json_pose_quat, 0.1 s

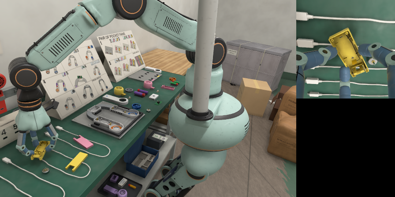R 320 531 850, 1 0 -100, -93 38 0, 35, tips 0 -23 146, 25 15 147, -22 11 145. Base. Camera -217 847 1315, 41 -80 -44, -87 -49 8
{"arm": {"position": [0.320, 0.531, 0.850], "rotation": [0.003, -0.558, 0.830, -0.001], "gripper": 0.035, "thumb": [0.000, -0.023, 0.146], "index": [0.025, 0.015, 0.147], "middle": [-0.022, 0.011, 0.145]}, "base": [0.000, 0.000, 0.000]}

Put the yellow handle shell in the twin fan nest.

{"arm": {"gripper": 0.020, "thumb": [0.000, -0.019, 0.145], "index": [0.015, 0.007, 0.143], "middle": [-0.017, 0.013, 0.144]}}
